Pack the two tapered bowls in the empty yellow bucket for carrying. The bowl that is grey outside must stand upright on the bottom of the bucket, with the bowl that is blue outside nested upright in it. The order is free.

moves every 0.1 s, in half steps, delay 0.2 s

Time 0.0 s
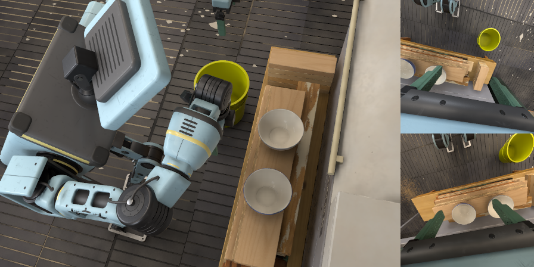C562 R491767389500600500529500596110e450725325 L501750475500600500528500596110e448709530

hold
R500502500 L500502500
R500510500e507522497 L500510500e500506500
R500522500e513542497 L500522500e500516498
R502532500e513552497 L502530499e500526498
R502538500e513556497 L502538499e502536499
R500544500e515560495 L500544500e504542501
R500552500e516564493 L500552500500500502500e505544503
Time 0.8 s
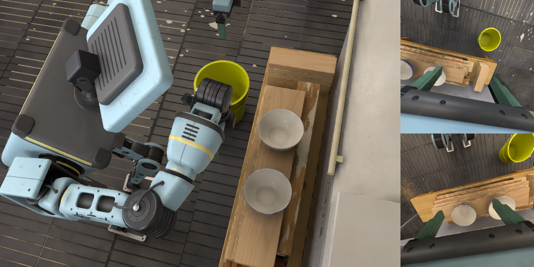C562 R491773389500600500529500596110e453736324 L502755475500600500528500596110e449715530

R502550499e515560495 L502550500e505544503
R502544499500500502500e513554497 L502544500e504544501
R500540500e513552497 L500540500e504546501
R500540500e513554497 L500540500e506548501
R500542500e514554495 L500542500e506546501
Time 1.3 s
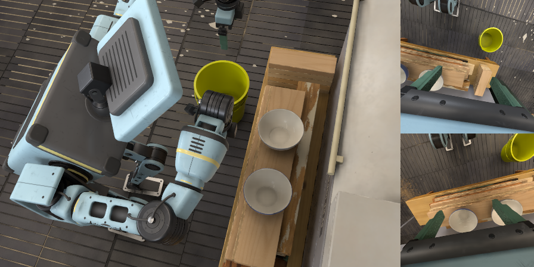C562 R491786389499600500529500596110e457752323 L502769475499600500528500596110e450727531

R500544500e514554495 L500544500e506546501
R500542500e514552495 L500542500e506546501
R500538500e513550497 L502538500e506546501
R500536500e513548497 L500536500e506544499
R500540500e513550497 L500540498e506546501
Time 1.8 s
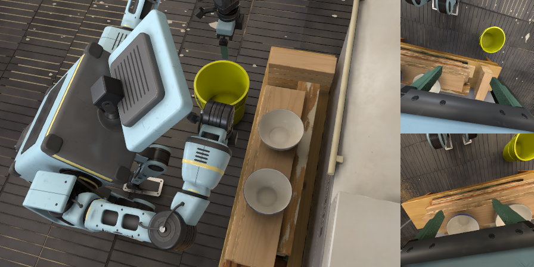C562 R491798389500600500529500596110e460767322 L502780475499600500528500596110e451740532

R500540500e513550497 L500540500e506548501
R502540500e513550497 L500540500e506548501
R500538500e515550497 L500538500e506548501
R500536500e515550497 L500538500e506548501
R500538500e515550497 L500538500e506548501
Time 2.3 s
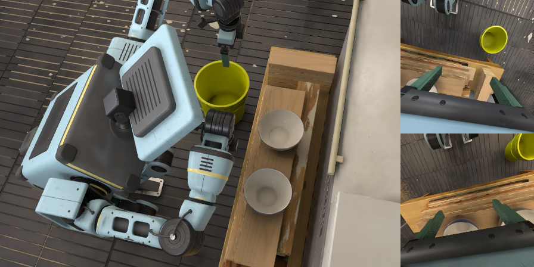C562 R491809389499600500529500596110e464780321 L502791475499600500528500596110e453753532

R500538500e515550497 L500538500e504546501
R500538500e515550497 L498538500e504546501
R498540501e515552497 L498540500e503548503
R498540501500500498500e515552499 L498542501e503548503
R500540500e513550499 L498540501500500498500e503546505
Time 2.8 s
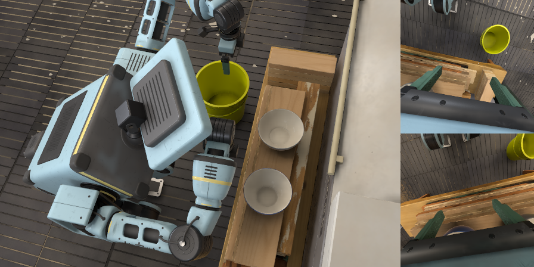C562 R491819389499600500529500596110e468794321 L502802475500600500528500596110e454766533

R498536500e513544499 L498536500e501540502
R498530501e512540503 L500530500e500534500
R498522501e509534504 L500522500e500528500
R500516500e507526504 L498514500e500516500
Re504514501 L498506500e498504500
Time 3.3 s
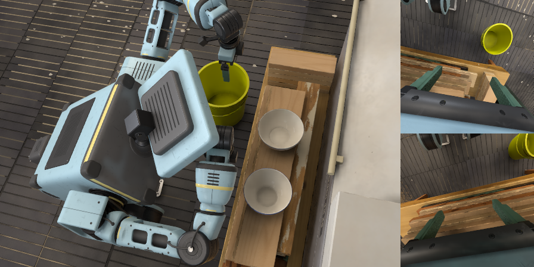C562 R491829389500600500529500596110e471806321 L502811475500600500528500596110e454777533

Le498498500
L500502500
R500502500
hold
R497502495 L503502497500498500491
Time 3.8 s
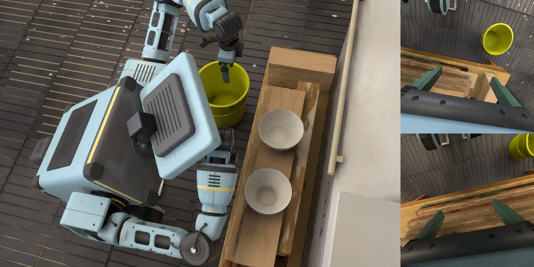C562 R491830389500600500529500596110e472807321 L501813475501600500528500596110e454777533

R492504480e489492475 L517502481496490501500
R486506456e474478445 L531502464489482504481
R475510424502500499500 L548502446485472505500
R466516400504500499500e430474387 L561504432481464502476e518480476
R460518382506500499500e414484377 L571504418479460501500e539466450
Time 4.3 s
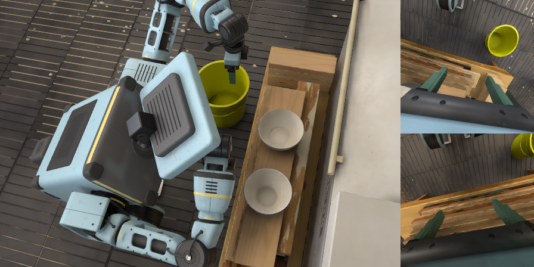C562 R488831379501600501529499596110e467806310 L508813468499600493515507599085e458773528

R457516377504500499500e412518385 L576502413477456501475
R460518382504498499500e412534401 L578502414478456497500e548484452
R465516397e415532418 L572502420479460495491e553510467
R471512421502500500500e431524443 L554494428482468496500e550514471
R483508449 L535490440490480498500e539510474
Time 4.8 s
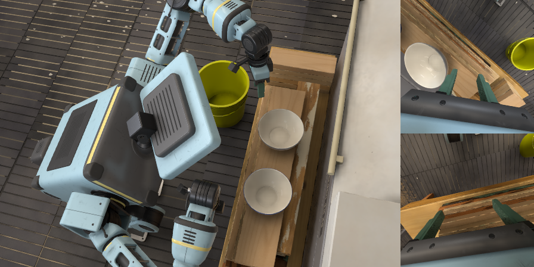C562 R477836348503600505528494596110e443809281 L528814445506596474478527594040e470768515

R491504475 L516492467495490497500e522506485
hold
hold
L500500500500500500500
R502500499 L500504498500500500496
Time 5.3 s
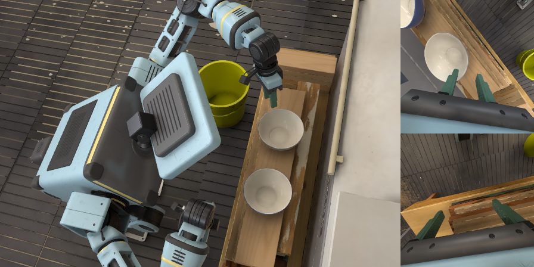C562 R475837341502600506528494596110e437811276 L532813437510595470469531590040e476769512

L503522495
R500500500 L505538489500500500495
L504548484
L504548484500500500497
L503536488
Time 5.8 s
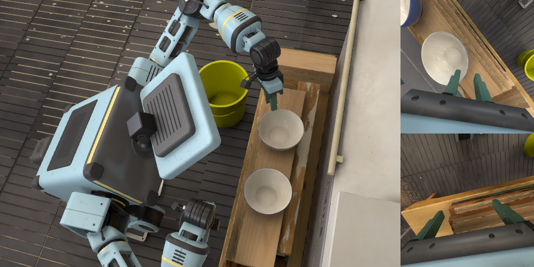C562 R475837341502600506528494596110e437811276 L533820435510595470469531590031e478770511

L502524492
L501510496
hold
hold
L500500500500500500472
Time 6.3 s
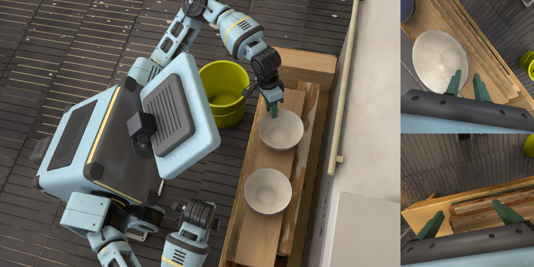C562 R475837341502600506528494596110e437811276 L534825433510595470469532590028e479771510

hold
hold
hold
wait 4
L500476502
L496452507
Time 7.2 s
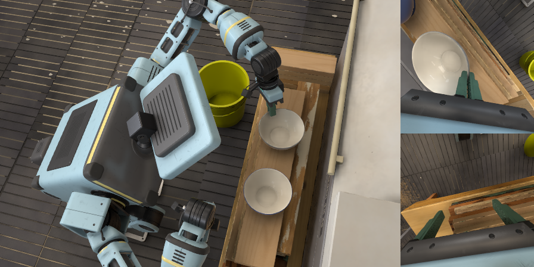C562 R475837341502600506528494596110e437811276 L534825433510595470469531590004e479771510

L476444523498502500500
L453456544
L436476563498504500500
L428494571498504500500
L422504576498504500500
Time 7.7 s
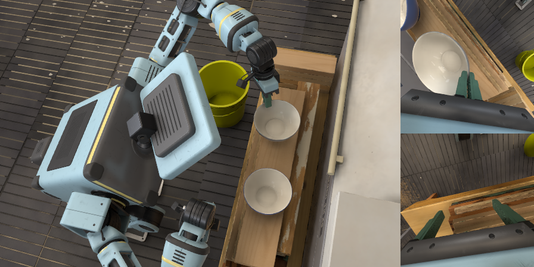C562 R475837341502600506528494596110e437811276 L527815440510595471470531590004e471771519

L421512582
L426526587500498500500
L432542589500494500500
L445554584498492500500
L457562578498490500500
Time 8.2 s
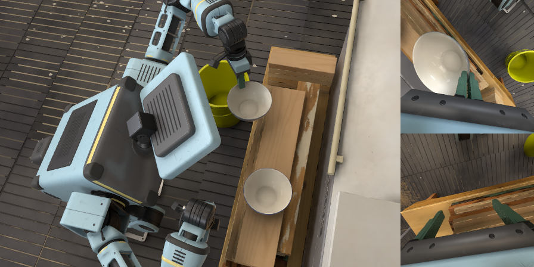C562 R475837341502600506528494596110e437811276 L506819463510595471471531591004e458796541

L465568572500486502500e504688511
L470578573500482502500e480676497
L474582574500480500500e448646494
L480576565498482500500e425602497
L484568558500482500500e416570499
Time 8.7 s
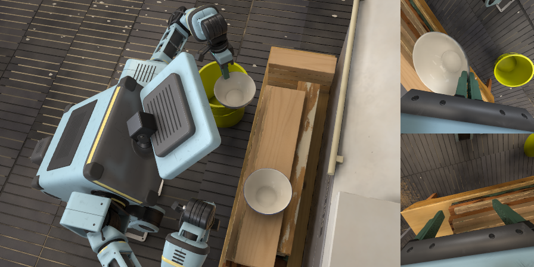C562 R475837341502600506528494596110e437811276 L495838484513595472459531586004e453842545

L487568556500482500500e408558497
L485582564498480500500e385554491
L483596574498478501500e365536489
L479602581500476500500e353508486
L478602583500474498500e358484483
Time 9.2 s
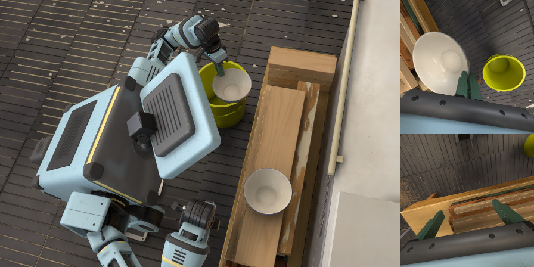C562 R475837341502600506528494596110e437811276 L491860501518595474445531577004e424858543

L480602584500474498500e387494473
L483602582498476500500
L483604582498476500500
L481606582499474498500
L482606578499474498500
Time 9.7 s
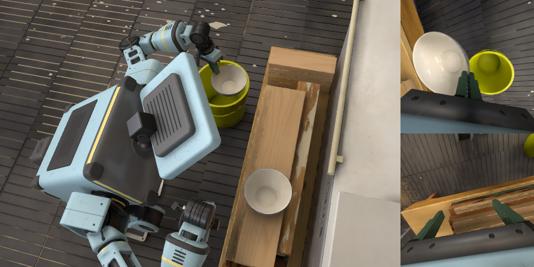C562 R475837341502600506528494596110e437811276 L485888524523595480428531562004e397859535

L483602574498474500500
L484594568500472500500
L486586560500470498500
L489574547499472498500
L492556535499476498500
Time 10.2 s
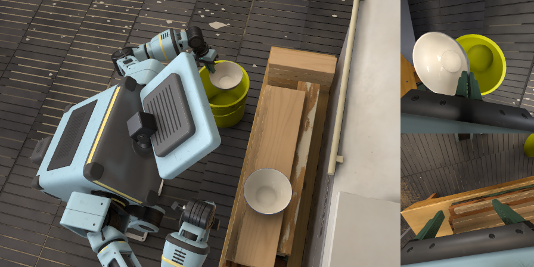C562 R475837341502600506528494596110e437811276 L479916545527595487414530542004e391867527

L496528518500486498500
L501508504
L502498499
L502496499499500498500
L500500500
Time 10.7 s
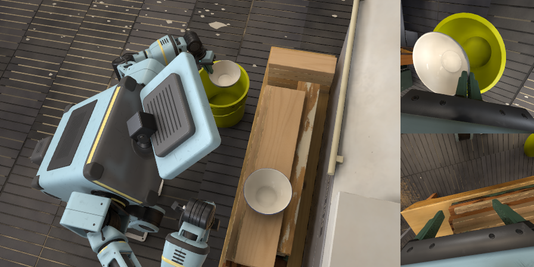C562 R475837341502600506528494596110e437811276 L477926551529595491409530529004e391870524

L498520500
L496544501500500502500
L495568503501500504500
L496584501503500507500
L499594498505500514500
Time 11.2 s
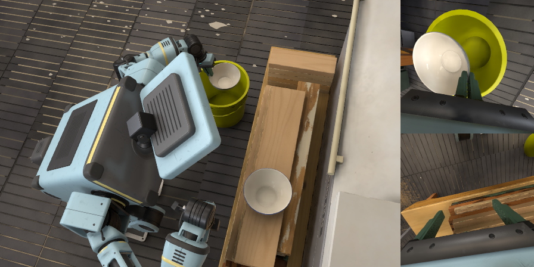C562 R475837341502600506528494596110e437811276 L477936552527596491409528529004e393872523

L505596497506500518500
L509594498506500518500
L507588496505500515500
L507578496504500511500
L505572497503502507500
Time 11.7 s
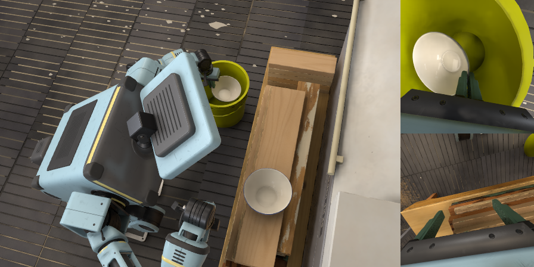C562 R475837341502600506528494596110e437811276 L477962552511599496405512530004e406880523

L502564499501502504500
L502556499501500502500
L502546499
L500542498
L502536499
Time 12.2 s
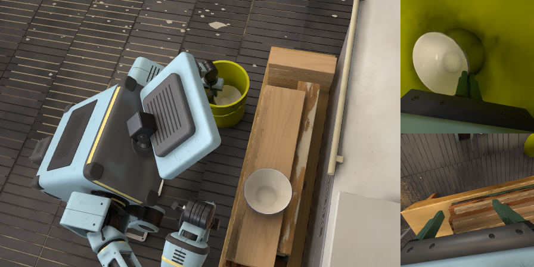C562 R475837341502600506528494596110e437811276 L478980551506600498405506530004e417886519

L502532499500500500500
L500526500
L500522500
hold
L500502498
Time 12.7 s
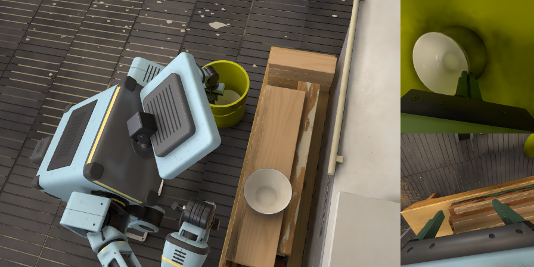C562 R475837341502600506528494596110e437811276 L478988551505600499405505530004e423889516

hold
hold
L500496500500500500508
L499498504
L498500508
L499502506
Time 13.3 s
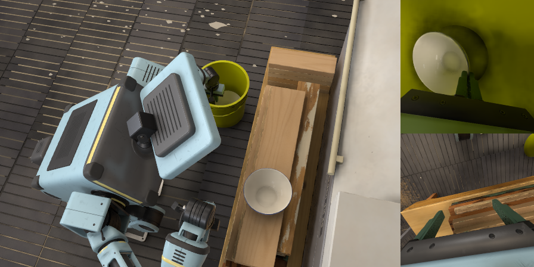C562 R475837341502600506528494596110e437811276 L478989551505600499405505530005e424889516

L501502502
L500506500
L500508500
L500510498
L500512498
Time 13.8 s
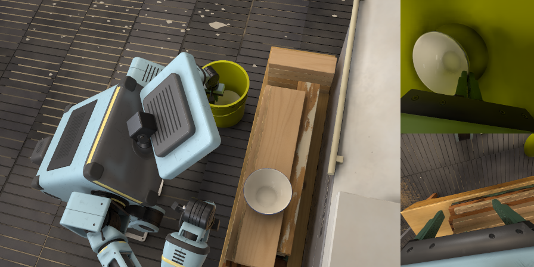C562 R475837341502600506528494596110e437811276 L478990552505600499405505530005e425890516

L499514498
L500512500
L500512500500500500508
L500512500
L500512498
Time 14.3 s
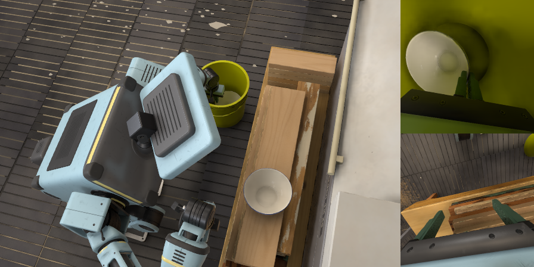C562 R475837341502600506528494596110e437811276 L478993552506600498405506530006e427890515

L500512498500500502508
L498514500
L502512500
L502512500500500500508
L498498500
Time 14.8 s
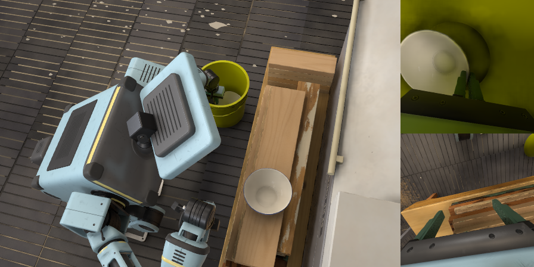C562 R475837341502600506528494596110e437811276 L478996552505600498405506530008e431891514

hold
hold
hold
L500500500
hold
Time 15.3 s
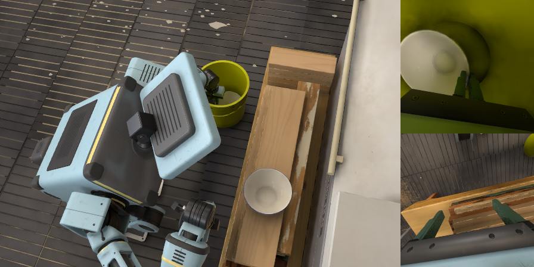C562 R475837341502600506528494596110e437811276 L478996552506600498405506530008e430891514

L502502500501500502516
hold
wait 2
L498490501
L498466501
L500444502499500498500
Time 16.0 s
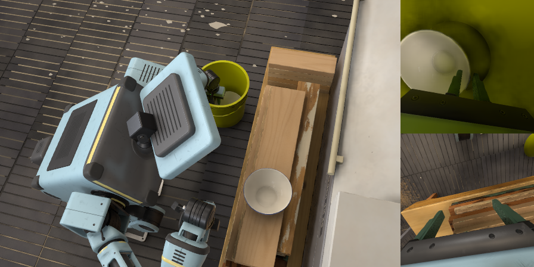C562 R475837341502600506528494596110e437811276 L478996552505600499405505530024e430891514

L500432500
L498424500
L498416501
L497406503
L497394503499500498500
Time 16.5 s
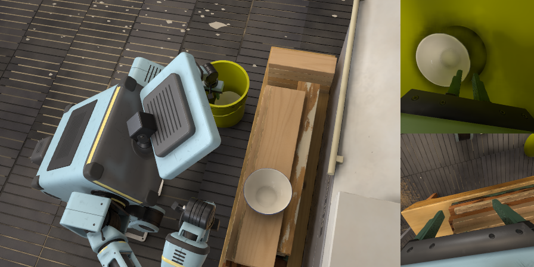C562 R475837341502600506528494596110e437811276 L478979552506600498405506530024e415885520

L497386503497500493500
L497378503496500489500
L498376491495502486500
L503378468495506488500
L512396439497510495505
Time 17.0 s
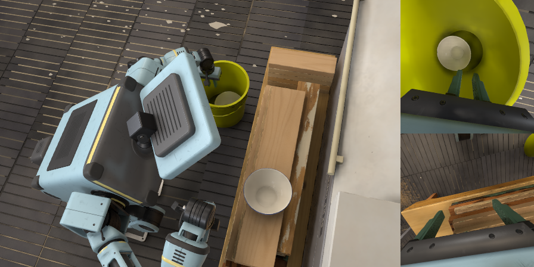C562 R475837341502600506528494596110e437811276 L477948552512599497405512530024e399874526

L522420407501516504500
L529440388504520509507
L530448380504520511500
L531450378504522511510
L531452378505522512500
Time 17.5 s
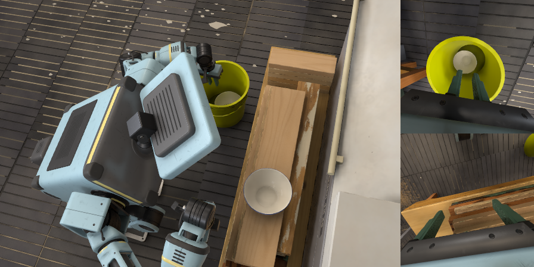C562 R475837341502600506528494596110e437811276 L481927533511599496410512541024e398870528

L532452380505522512503e606494531
L531452384506520510500e625476538
L527454393506518510500e633470529
L520460414503516507500e619460520
L516464432501512504500e603446518
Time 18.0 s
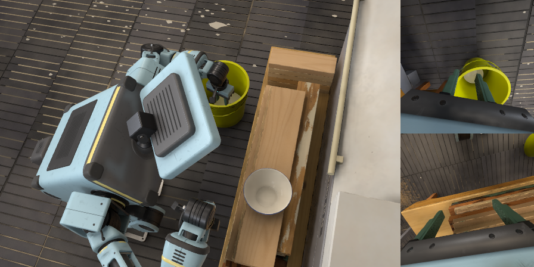C562 R475837341502600506528494596110e437811276 L491912497500600501420499560037e430866538

L512468439501510504500e596446510
L513462437500510502503e584476491
L510444430496512499500e572512472
L507428426495512497500e569544451
L502426429495512495500
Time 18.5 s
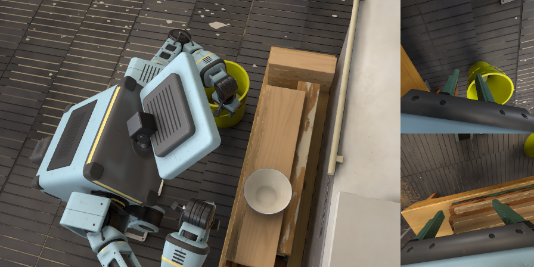C562 R475837341502600506528494596110e437811276 L494903481496600504426494567040e450857540

L502428433493510494500e576510450
L501428436493510494500e581474464
L498430440495510495500e584454468
L498430440495510497500e582450464
L500430438493510496500e578450457
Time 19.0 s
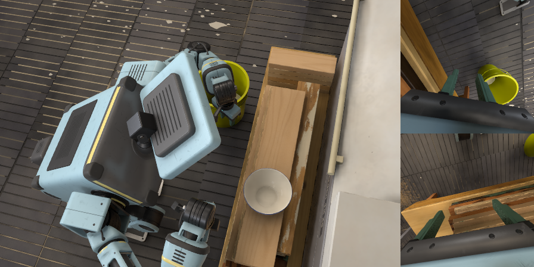C562 R475837341502600506528494596110e437811276 L495882460502600499434502575040e476859526

L499424434493510496500e578446447
L498420430493510494500e578440438
L498414423491510494500e575432425
L497406417491512494500e571422416
L498398411491514494500e562398420
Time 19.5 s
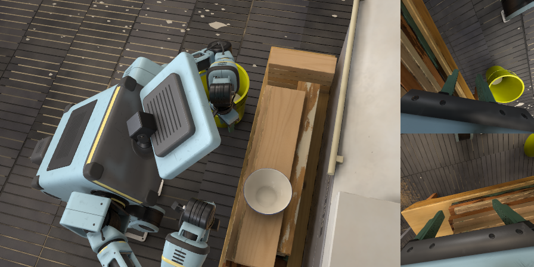C562 R475837341502600506528494596110e437811276 L494861442506600493441509580040e498843510

L497396409489514493500e545378432
L499398409489514495500e525370444
L503400408489512495500e508366448
Re500500500 L508404405489510495500e500384440
L514410405489510493500e501424424
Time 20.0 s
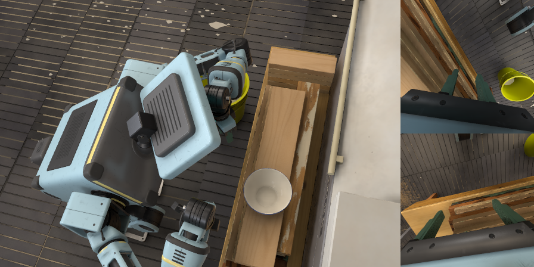C562 R475837341502600506528494596110e437811276 L494837420509598484451518585040e508818494

L516432426491508496500e500454438
L508468465e499480471
hold
hold
hold
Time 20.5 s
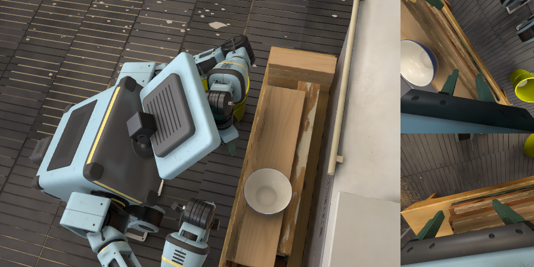C562 R475837341502600506528494596110e437811276 L497817400511597476458526587040e508799479

L517496488498502500500
L535492475499504498500
L548490462499508498500
L555488458496510499500
L557488458496510499500
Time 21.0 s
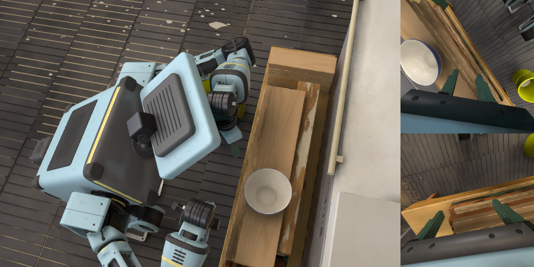C562 R475837341502600506528494596110e437811276 L502816397512596475461528588040e509799475

L552488461497508497500
L543490465497508497500
L537490472496506499500
L522496485
hold
